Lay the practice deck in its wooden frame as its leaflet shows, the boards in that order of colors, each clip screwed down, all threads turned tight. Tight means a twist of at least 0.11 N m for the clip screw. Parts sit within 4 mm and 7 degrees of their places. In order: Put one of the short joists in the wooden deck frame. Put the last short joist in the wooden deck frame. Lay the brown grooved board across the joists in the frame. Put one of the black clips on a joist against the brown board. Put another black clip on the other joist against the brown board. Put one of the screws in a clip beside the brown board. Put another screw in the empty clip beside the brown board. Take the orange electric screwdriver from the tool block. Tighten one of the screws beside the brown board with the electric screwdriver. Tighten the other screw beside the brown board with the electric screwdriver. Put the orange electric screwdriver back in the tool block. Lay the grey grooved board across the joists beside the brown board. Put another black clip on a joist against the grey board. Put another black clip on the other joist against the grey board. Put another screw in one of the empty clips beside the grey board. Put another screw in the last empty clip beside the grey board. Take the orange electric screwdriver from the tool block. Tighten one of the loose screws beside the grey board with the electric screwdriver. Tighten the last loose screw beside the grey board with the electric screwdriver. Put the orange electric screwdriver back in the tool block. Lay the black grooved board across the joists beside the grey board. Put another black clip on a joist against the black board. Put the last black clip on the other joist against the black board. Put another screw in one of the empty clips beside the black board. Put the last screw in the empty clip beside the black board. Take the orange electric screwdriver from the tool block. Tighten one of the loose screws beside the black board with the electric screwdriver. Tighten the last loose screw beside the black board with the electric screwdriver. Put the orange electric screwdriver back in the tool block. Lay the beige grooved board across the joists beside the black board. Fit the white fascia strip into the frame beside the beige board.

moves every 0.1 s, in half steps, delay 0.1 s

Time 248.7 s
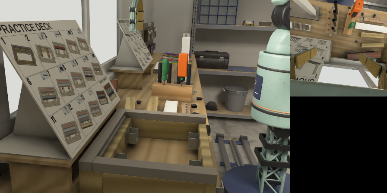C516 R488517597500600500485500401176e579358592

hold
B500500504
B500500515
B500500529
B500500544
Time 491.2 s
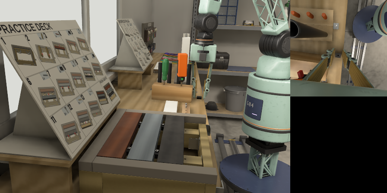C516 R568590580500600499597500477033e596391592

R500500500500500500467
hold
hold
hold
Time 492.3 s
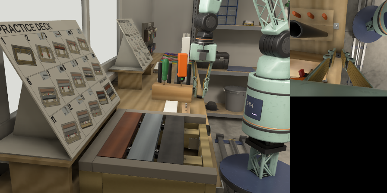C516 R568585580499600499597500477023e600389594

R499428494500502498500
R495428468500512498500
R486442437500520500500
R483466412500524498500
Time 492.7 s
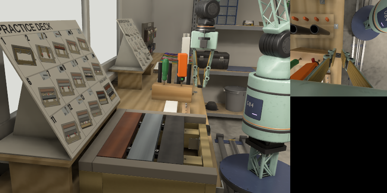C516 R566571574499600500595501469023e615381596

R481486397500526498500
R478498392498528500500
R480498393496528499500
R480498393494526501500
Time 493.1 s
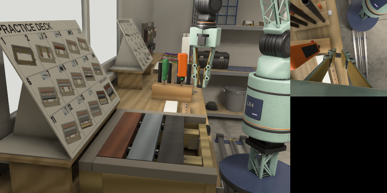C516 R562569552500600502587501450023e615384584

R482498393494528501500
R480498393494528501500
R480498393496526501500
R480498391496528499500
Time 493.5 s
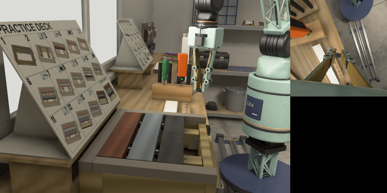C516 R557568526500600502573501432023e612389572

R480498391496528501500
R480498393496528501500
R480498393496528501500
R480498393496526501500
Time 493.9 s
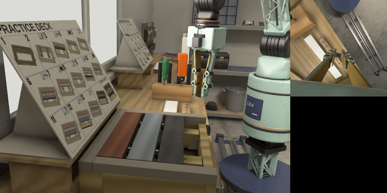C516 R552567503500600502557502418023e610395560

R480500393494526501500
R479498395496528501500
R479498395496528501500
R480498393496528501500
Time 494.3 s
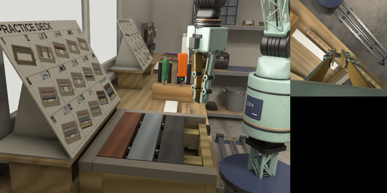C516 R548566483500600502541501409023e607403547

R480500393496526501500
R480500393496526501500
R480500393496528501500
R480498393495528503500
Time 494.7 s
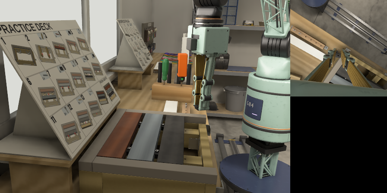C516 R543565457501600501519501402023e604413534

R479498395495526503500
R479498395495526503500
R479500395496528501500
R481500395496528501500
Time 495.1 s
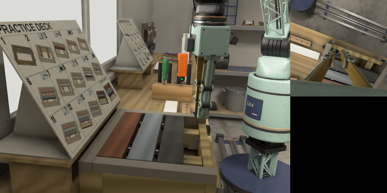C516 R539564437501600501501501400023e601426522

R480500399498526501500
R485502421498518501500
R489504448495512503500
R494502474
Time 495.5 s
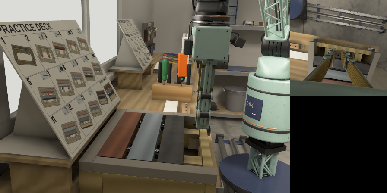C516 R536563420500600501485501401023e599440511

R498500491496502501500
hold
R500500502
B501501500
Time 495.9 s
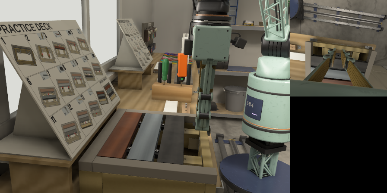C516 R536564420500600500485500401023e599439512

B505508500
B512521500
B519534500
B522541500
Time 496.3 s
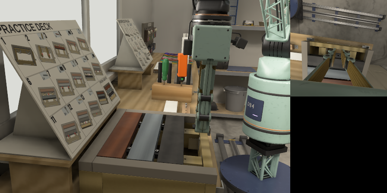C516 R534563411500600499485499401023e597438503

B522540500
B518531500
B509516500
hold
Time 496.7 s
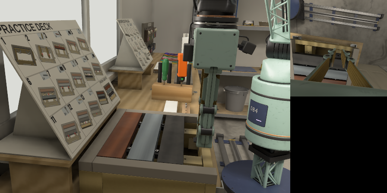C516 R532564395500600501485501401023e595440486

hold
hold
hold
hold
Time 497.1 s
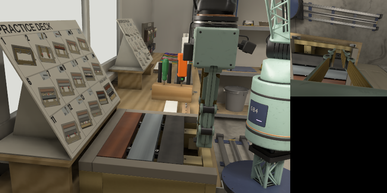C516 R532564396500600500485500401023e595439488

R500502500
R499518496
R499532494
R499536494
R500526498
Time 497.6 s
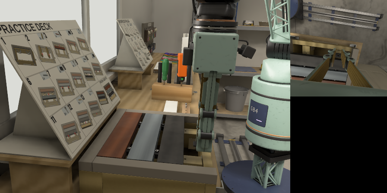C516 R532569395500600500485500401023e594443486

R500516500
R500510500
hold
hold
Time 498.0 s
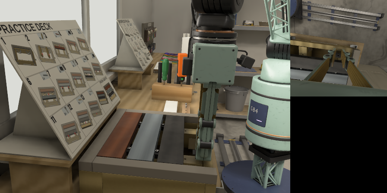C516 R532572395500600500485500401023e594443485

hold
hold
hold
R496502501
R493504503
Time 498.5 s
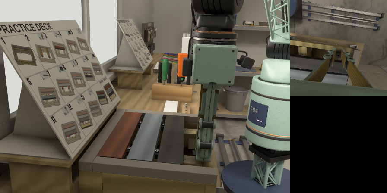C516 R532572395500600500485500401023e594443485

R487506503
R483506502
R481506502
R483504502
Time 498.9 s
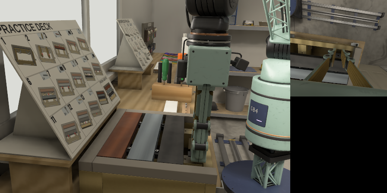C516 R528573395500600500485500401023e592445485

R485502503
R487502501
R492502500
R494500501500500500510
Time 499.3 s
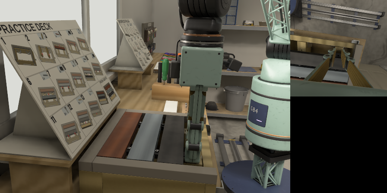C516 R525573396500600500485500401023e590447486

R496500501500500500509
hold
R500500500
hold
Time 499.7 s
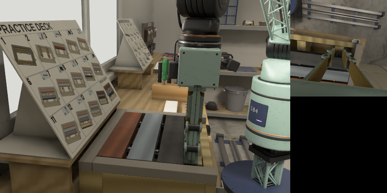C516 R525573396500600500485500401032e590447486

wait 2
R500474500
R501450504500496500500
R505440530500478500500
R510454556500458500500
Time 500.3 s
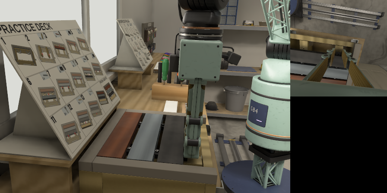C516 R526565398500600500492500400032e591441489

R513468577500448500500
R513486585502444500476
R514496589502444499500
R516496590502444499500
